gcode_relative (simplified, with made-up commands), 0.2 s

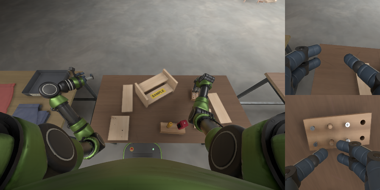R 632 -495 77, -6 -2 -100, -97 23 5, 13, tips 0 -16 145, 12 14 147, -12 14 147. L 552 368 379, 86 0 -51, 0 -100 0, 35, tips 0 27 146, 12 -26 147, -12 -26 147. Base. Head 0 60. Camera 101 0 909, 50 0 -87, 0 -100 0

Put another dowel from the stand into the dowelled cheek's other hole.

T1 G91 G1 X0.1 Y-0.2 Z-3.0 A0.0 B0.0 C0.0 S12.8
